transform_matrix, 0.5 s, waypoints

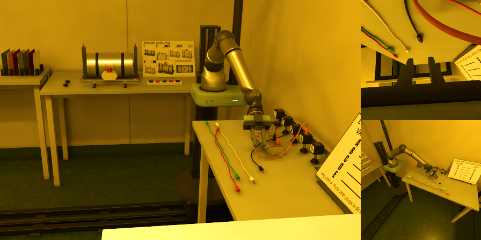R 841 28 912, 77 -6 -63, 8 100 0, 28. Base. Camera 2217 -485 1545, -93 12 -35, 12 99 2
matrix: -0.629 0.081 0.773 0.841 0.050 0.997 -0.064 0.028 -0.776 -0.002 -0.631 0.912; gripper: 0.028
base: 0.000 0.000 0.000

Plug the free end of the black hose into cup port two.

matrix: -0.634 -0.040 0.772 0.894 -0.027 0.999 0.029 0.022 -0.773 -0.002 -0.634 0.839
